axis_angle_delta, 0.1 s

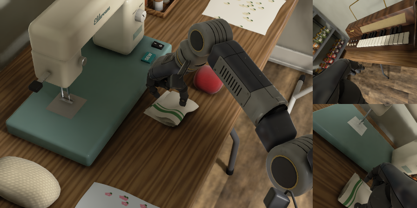R 270 -673 823, -18 2 -98, 66 -74 -14, 34, tips 15 13 124, 15 80 125, 6 44 74, -10 40 66, -21 39 59. L 420 -82 983, 0 0 -100, -100 0 0, 96, tips 15 12 123, 21 -106 124, 4 -106 125, -13 -107 122, -28 -104 102. Camera 606 113 1680, -25 -65 -72, -94 33 3

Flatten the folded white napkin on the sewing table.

right position: -0.4 0.1 0.3; rotation: -0.10 -0.08 0.99 9.1; gripper: 3.5; thumb: 0.0 -0.1 0.0; index: 0.0 0.1 0.0; middle: 0.0 0.0 0.0; ring: 0.0 0.0 0.0; little: 0.0 0.0 0.0
left position: 0.0 0.0 0.0
